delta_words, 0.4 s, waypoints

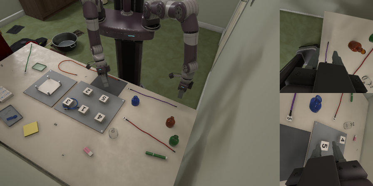R -175 826 707, 25 81 -53, -2 -54 -84, 39. L 302 831 651, 2 100 -5, -47 -3 -88, 44. Base. Camera 956, 4 79 61, 100 -5 0

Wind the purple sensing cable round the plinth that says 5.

R right 104 down 1 away 53 tipaway 20 cw 13 tipright 15 L right 0 B500500500
